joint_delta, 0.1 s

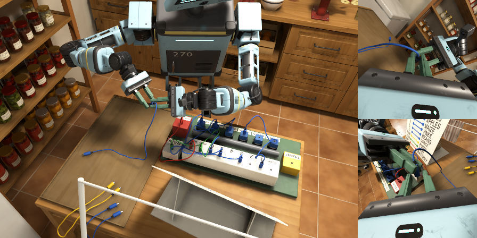R joints 84 68 -49 135 -113 50 25, 488 -184 227, 64 58 -51, 68 -74 1, 29. L joints 82 2 -45 84 -85 59 -7, 505 -167 242, -11 -97 -20, -82 -2 58, 13. Torso joints 419. Base. Camera 1311 -75 1023, -68 0 -73, 0 100 1

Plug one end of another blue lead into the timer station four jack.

R497518506511511493499500 L503503503502503503501488 B500500500
